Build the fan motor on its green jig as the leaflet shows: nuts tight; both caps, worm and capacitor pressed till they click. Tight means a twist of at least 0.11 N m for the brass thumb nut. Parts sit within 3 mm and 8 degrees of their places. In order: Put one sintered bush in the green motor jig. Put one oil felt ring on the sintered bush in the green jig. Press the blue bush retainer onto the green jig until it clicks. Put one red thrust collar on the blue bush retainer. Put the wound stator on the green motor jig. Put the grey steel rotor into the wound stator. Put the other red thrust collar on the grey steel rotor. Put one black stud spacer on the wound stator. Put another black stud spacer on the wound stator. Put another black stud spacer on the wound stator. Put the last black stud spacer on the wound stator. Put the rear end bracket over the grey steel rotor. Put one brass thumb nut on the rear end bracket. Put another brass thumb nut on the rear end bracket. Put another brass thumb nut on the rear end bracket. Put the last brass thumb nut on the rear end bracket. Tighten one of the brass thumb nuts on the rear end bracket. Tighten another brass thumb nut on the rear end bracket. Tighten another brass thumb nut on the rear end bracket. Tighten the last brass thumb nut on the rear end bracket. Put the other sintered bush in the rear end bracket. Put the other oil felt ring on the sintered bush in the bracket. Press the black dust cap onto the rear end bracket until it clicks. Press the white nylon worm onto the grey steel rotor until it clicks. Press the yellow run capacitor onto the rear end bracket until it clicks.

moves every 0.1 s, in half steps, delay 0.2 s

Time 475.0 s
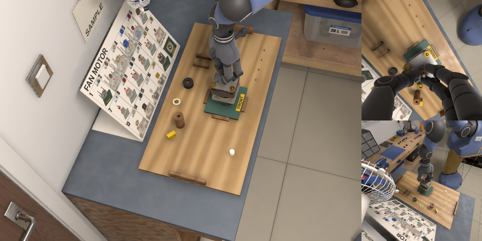C560 R508792450499600500556500417008t500483677i515516678m485511678e610667477

Ri500501500m500506500
hold
hold
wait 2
R504478497
R504458497
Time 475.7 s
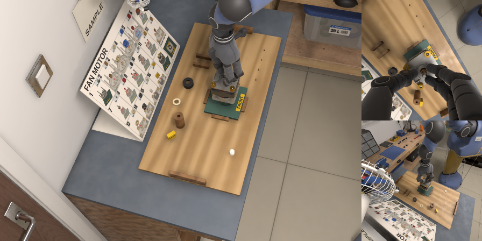C560 R508792450499600500556500417015t500481677i515518678m485518678e610667477

R504446497
R504450499
R502466500
hold
hold
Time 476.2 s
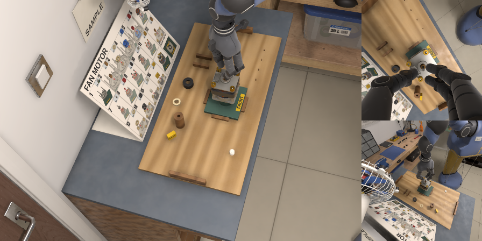C560 R508781450499600500556501417015t500481677i515518678m485518678e613663475

hold
Rt500499500
Rt500490504i500510504m500510504
Rt500469507i500530506m500533507
Rt500442504i500553504m500548505
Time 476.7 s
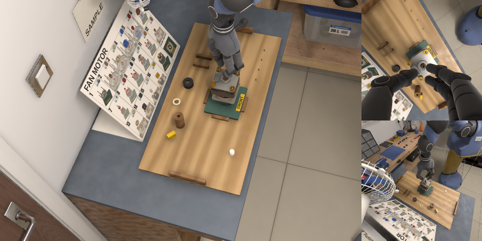C560 R508781450499600500556500417027t500474679i515524681m485524680e613662475

Rt500444497i500551499m500553498
Rt500462493i500538494m500542493
Rt500481494i500524494m500526494
Rt500490496m500512496
hold
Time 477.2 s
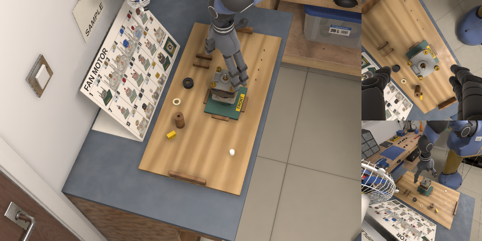C560 R508781450499600500556500417151t500412678i515584680m485587680e613662475

R502494500500502500500t500503499i500497499m500497499
R492488499500512500500t500513500i500489499m500488500
R479484497500524500500t500513500i500489499m500488500
R463502496500542500500t500511500i500489500m500489500
R447526497500556500500t500507500i500488500m500489500
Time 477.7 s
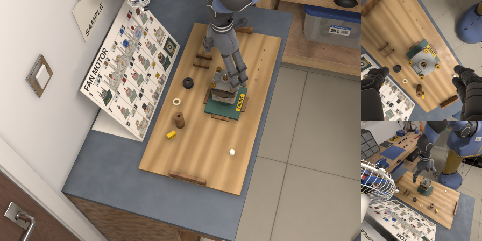C560 R506780450500600500548500412138t500419677i515579678m485579678e611663474

R435546499500568500500t500506500i500488500m500489500
R431550498502574502500t500506500i500489500m500489500
R430552496502576502500t500506500i500488500m500489500
R430552496500578502500t500507500i500488500m500489500
R431554498500578502500t500508500i500488500m500489500
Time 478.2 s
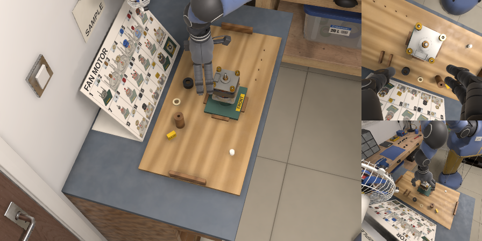C560 R488791450501600500488500401110t500430677i515562678m485563678e593674472

R431554498501576504500t500509500i500488500m500489500
R433552497501572504500t500509500i500488494m500488497
R441548498501564504500t500509500i500488489m500488492
R465528498501540504500t500509500i500487484m500488486
R489506498t500509500i500489488m500488485
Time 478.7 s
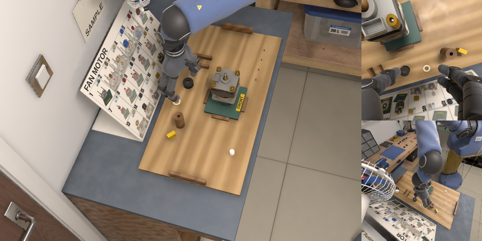C560 R470806450501600500428501430078t500443677i515542672m485544675e575688467

Rt500511493i500496493m500490490
Rt500512488i500498498m500497496
Rt500512484i500498499m500497499
R500502498500500500500t500512488i500497500
R494522499500508500500t500506499i500498499m500497499
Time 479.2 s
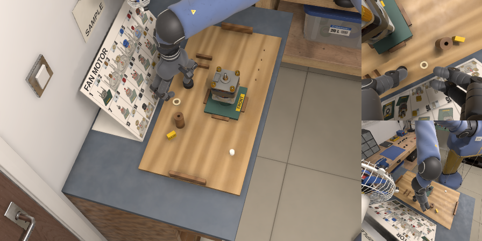C560 R468807450499600500424500435048t500461665i515532660m485531660e574689467

R489542498500514500500i500494498m500494498
R492552499500512500500t500497501i500499500m500499500
R498550498t500500496i500501501m500501501
R504540499t500501496m500503501
R506530499t500502497
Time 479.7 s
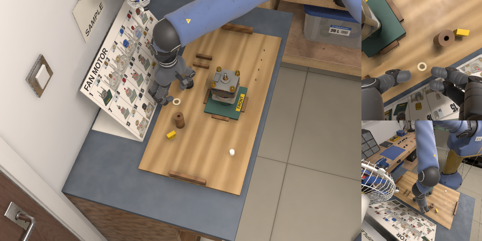C560 R465818450500600500420500441040t500466661i515528660m485528660e570695466

R504522499t500502499
R502516498
R502508498
hold
hold
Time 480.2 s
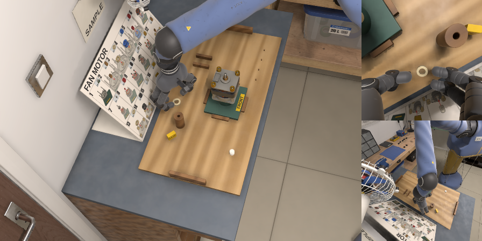C560 R466825450500600500420500441039t500469659i515530660m485530660e569698467

hold
hold
R504510499
R504522499
R504526499
R502520500
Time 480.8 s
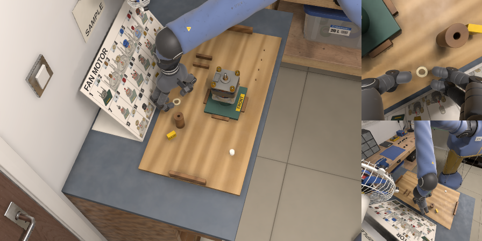C560 R466828450500600500420500441038t500469659i515530660m485530660e568699467

hold
hold
R504498499
hold
Rt500504500i500496500m500496500
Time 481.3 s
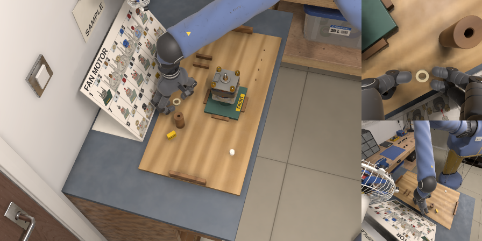C560 R466831450499600500420500441038t500469659i515530660m485530660e568701468

Rt500505500i500495500m500495500
Ri500495500m500495500
Rt500503500i500495500m500495500
Rt500502500i500495500m500495500
Rt500503500i500495500m500495500
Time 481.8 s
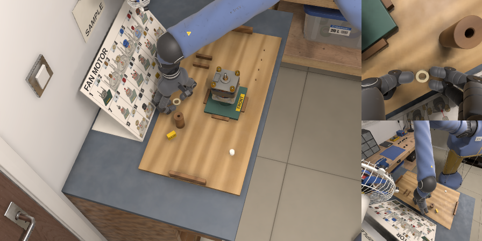C560 R466831450500600500420500441028t500474659i515524660m485524660e568701468

Rt500503500i500495500m500495500
Rt500504500i500495500m500495500
Rt500504500i500496500m500495500
Rt500504500i500495500m500495500
Rt500500499i500499500m500500499
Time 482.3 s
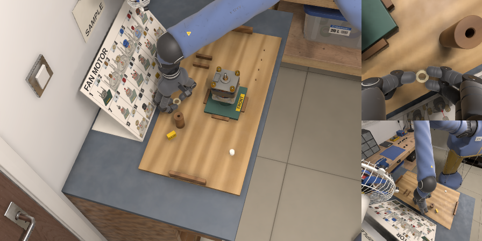C560 R466831450500600500420500441016t500478659i515517660m485517660e568701468

Rt500501499i500499499m500499499
R502496498t500502498i500498498
R504484499t500504499i500497499m500497499
R510466498500496500500
R522446498500492500500
R536432498500486500500
R551422499500480500500e541478527
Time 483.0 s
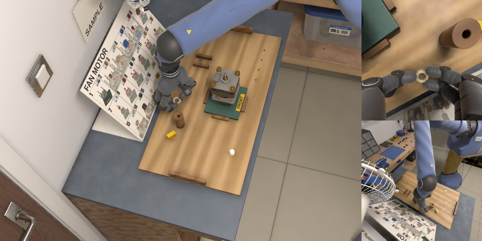C560 R467827450500600500421500439016t500479658i515517660m485517660e571698469

R557414498500476500500
R561410500500476498500
R563408499502474498500
R565410499502474498500
R569412500502472498500
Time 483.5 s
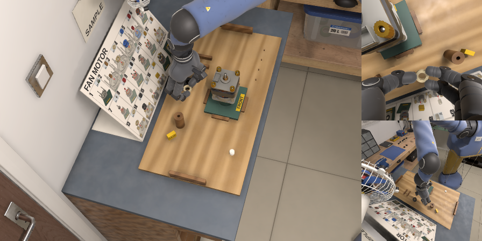C560 R480806450498600500434499425016t500479658i515517660m485517660e587689478

R573418500500470498500e557456513
R577432501500468498500e562428493
R577450501502468498500e563410475
R569472500501474496500e551428475
R555490499499480496500e533468492
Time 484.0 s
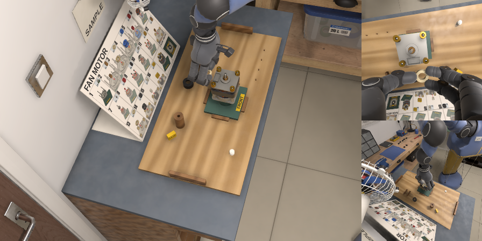C560 R499786450498600500457499410016t500479658i515517660m485517660e606673480

R535508500500486498500e515498506
R518514501500492500500
R508508501
R506498497500500498500
hold
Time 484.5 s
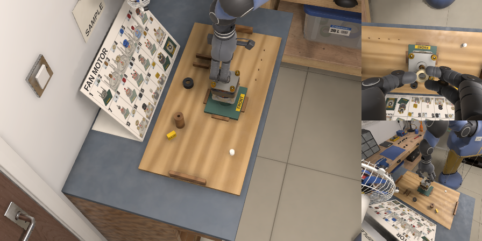C560 R509787450499600500470500405016t500479658i515517660m485517660e612669480

hold
R502504500
R502514500
R502522500
R502524498
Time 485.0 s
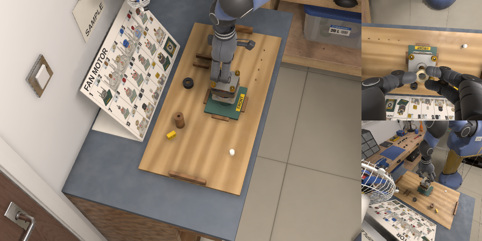C560 R509788450500600500470500405016t500479658i515517660m485517660e611670480

R504522497
R504516497
R504512499500500502500
R504508499
R504504497
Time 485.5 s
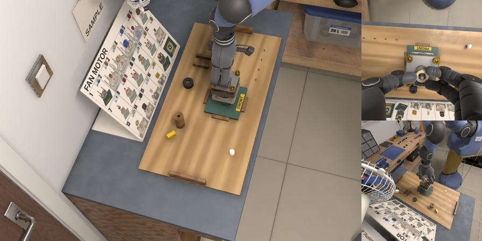C560 R509794449500600500470500405016t500479658i515517660m485517660e610673481

hold
hold
R502496500
hold
hold
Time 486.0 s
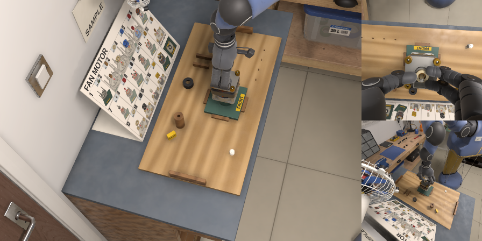C560 R509795449499600500470500405016t500479658i515517660m485517660e609674482

R502500500
R502504500t500501499
Rt500501500i500499500m500499500
Rt500499500i500501500m500501500
Rt500498500i500503500m500503500
